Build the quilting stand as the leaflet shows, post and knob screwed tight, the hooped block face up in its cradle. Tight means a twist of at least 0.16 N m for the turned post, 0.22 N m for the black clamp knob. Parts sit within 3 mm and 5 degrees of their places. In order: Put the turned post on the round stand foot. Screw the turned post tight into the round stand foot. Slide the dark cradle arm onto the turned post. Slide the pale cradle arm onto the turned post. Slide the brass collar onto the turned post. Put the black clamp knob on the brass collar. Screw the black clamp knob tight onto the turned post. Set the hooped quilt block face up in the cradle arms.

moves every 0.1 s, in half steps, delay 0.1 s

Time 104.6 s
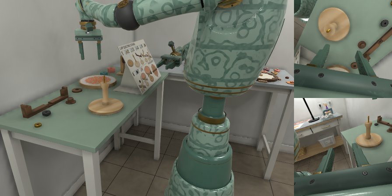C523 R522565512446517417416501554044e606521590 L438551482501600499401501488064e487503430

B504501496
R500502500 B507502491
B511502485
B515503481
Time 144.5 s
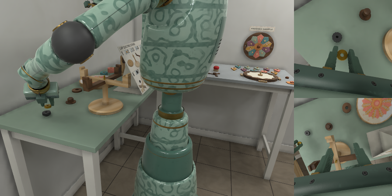C523 R438533503475596512539499592050e473486566 L402588444482579558596503527026e462517367

L564438556495534496500
L570440558499534498500
L574442558504532498500
L576442557505532497500
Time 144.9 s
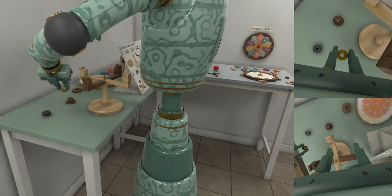C523 R438533503475596512539499592050e473486566 L418574457499582558600502498026e458513368

L576444557510532497500
L577446558512530496500
L579448557512530496500
L577462545510528497500
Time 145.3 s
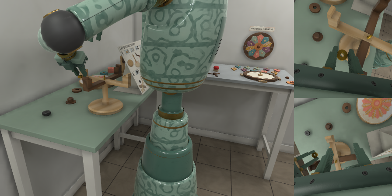C523 R438533503475596512539499592050e473486566 L434562470514578561597501476026e455513371

L572490527508522498500
L558510510506514499500
L539520497502508499500
L522516495
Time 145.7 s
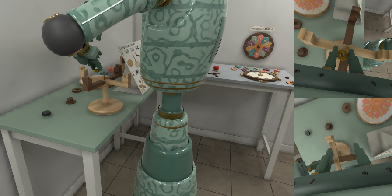C523 R438533503475596512539499592050e473486566 L447560475524575562593502463026e455515372

L510508497
hold
hold
L505500513
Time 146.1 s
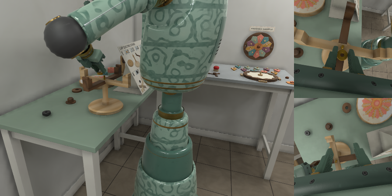C523 R438533503475596512539499592050e473486566 L450562474525575562592501462026e457516371

L511504528
L513504532
L513504527
L509510516
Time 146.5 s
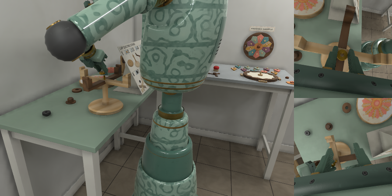C523 R438533503475596512539499592050e473486566 L452563479525575562592501462026e455518375

L505514504
L502516499
L502514499
L500508500
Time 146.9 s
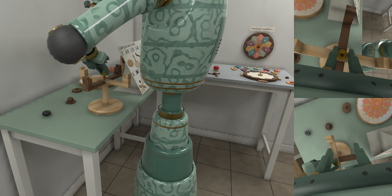C523 R438533503475596512539499592050e473486566 L453566481525575562592501462026e455520377

L500502500
hold
hold
L501508502
L503514501
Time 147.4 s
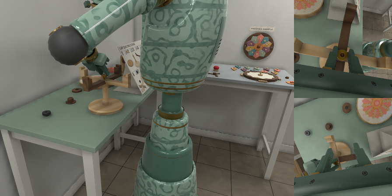C523 R438533503475596512539499592050e473486566 L453567481525575562592501462026e455521377

L502516499
L502514499
hold
L500502500
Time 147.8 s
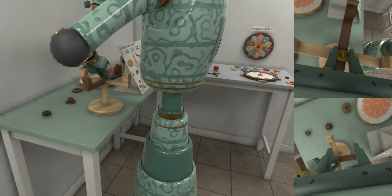C523 R438533503475596512539499592050e473486566 L453571481525575562592501462026e456522377

hold
hold
L500502500500500500522
hold
hold
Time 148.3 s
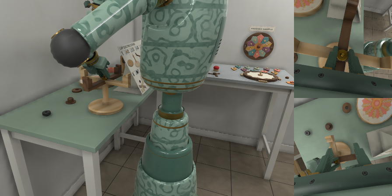C523 R439533503475596512539499592050e473486566 L453571481525575562592501462034e456522377

hold
L502490499
L500474496
L492456489
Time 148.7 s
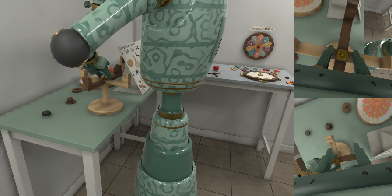C523 R438533503475596512539499592050e473486566 L453570481525575562592501462048e456522377

L481440481
L464432472
L443434462
L432442459
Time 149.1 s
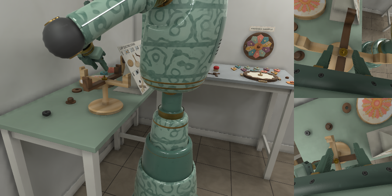C523 R439533503475596512539499592050e473486566 L448558477524575562592501462048e454515373

L437450464
L450462470
L465472478
L480482488
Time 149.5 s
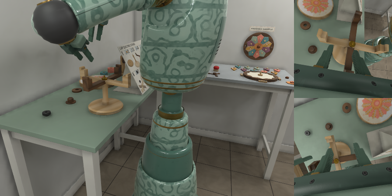C523 R438533503475596512539499592050e473486566 L435547468525575562592501462048e453507369

hold
hold
hold
hold
hold
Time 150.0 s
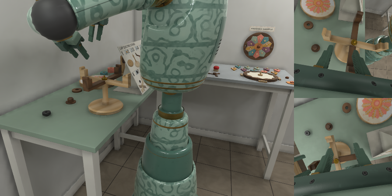C523 R438533503475596512539499592050e473486566 L433545467525575562592501462048e453505369

L500502500
hold
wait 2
B499501496
B495503484
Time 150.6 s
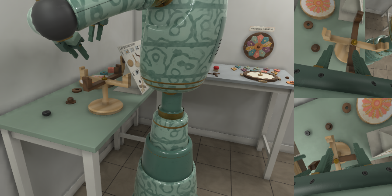C523 R438533503475596512539499592050e473486566 L432546467525575562592501462048e453506369

B489505467
L504498500 B484508452
B481511441
B480512435
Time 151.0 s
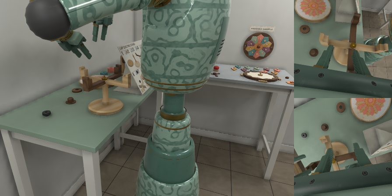C523 R444533508477596514547499588050e485486567 L435546473530575559588501453048e447506373

B480511436
B481510441
B484509450
B489507465
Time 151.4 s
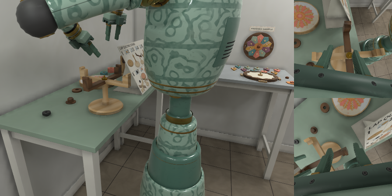C523 R459533517479596518563499578050e510486567 L443546484541575552578501437048e435506384

B494503482
hold
hold
hold
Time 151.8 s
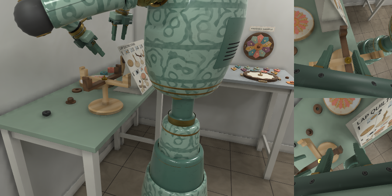C523 R465533519481596519568499573050e519486566 L447546487545575549573501432048e432506389

hold
L500500497500500500506
L488508492499504504500
L475518483496508507500
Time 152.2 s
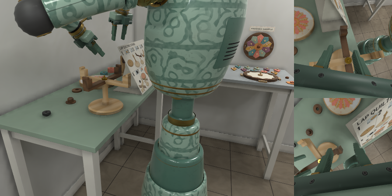C523 R465533519481596519568499573050e519486566 L447546487545575549573501432054e432506389

L459528471492514512500
L441538461490518518500
L431546455489522522500
L426554451487524523500
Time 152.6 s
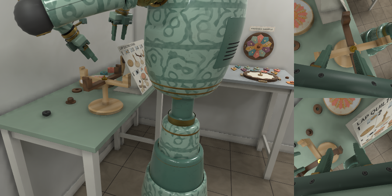C523 R465533519481596519568499573050e519486566 L437552481542581541566504425054e431505389

L426558454486524525500
L426560457486522528500
L428560458486522528500
L429564456485522526500
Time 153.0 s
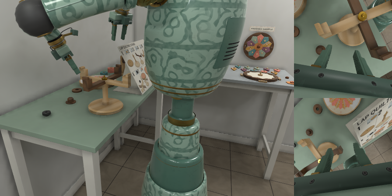C523 R465533519481596519568499573050e519486566 L421564471532591526551507414054e431506391

L431564458483522528500
L432562459485520529500
L432564462485520529500
L434562463486520528500
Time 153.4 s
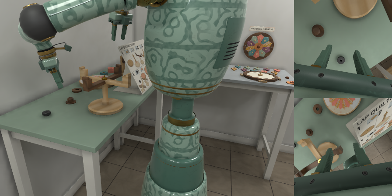C523 R465533519481596519568499573050e519486566 L405578462516598511535504406054e431510394

L441560467489518525500
L452556473491512519500
L466546484495506512500
L481534491
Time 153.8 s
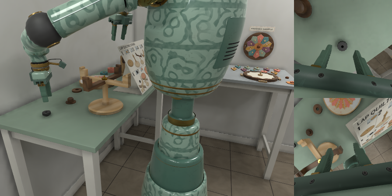C523 R465533519481596519568499573050e519486566 L392591455501600501522500402054e432514398

L493518496
hold
hold
hold
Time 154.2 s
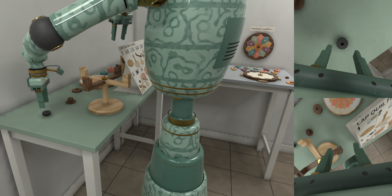C523 R465533519481596519568499573050e519486566 L390596453499600500521500402054e433516400

L503514503500502500500
L502532504
L502544504
L502546501
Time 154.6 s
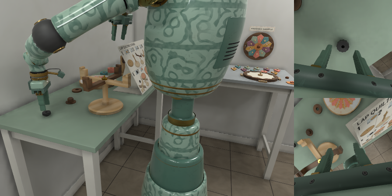C523 R465533519481596519568499573050e519486566 L390600454499600500521500402054e433518402

L502540501
L500530500
L501516498
hold
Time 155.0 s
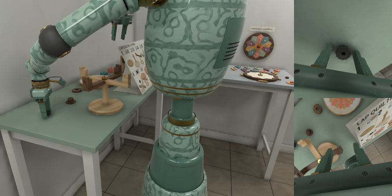C523 R465533519481596519568499573050e519486566 L390609454499600500521500402054e435522406

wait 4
L500498500
hold
hold
hold
R500500500500500500494 L500500500500500500460
L500500500500500500460
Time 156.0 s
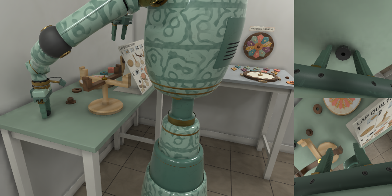C523 R465533519481596519568499573050e519486566 L390609454499600500521500402054e435523406

L500498500500500500460
L500498500500500500490
R505506497500498500500 L504492498500500500490
R512518492497492500500 L511478494500500500490
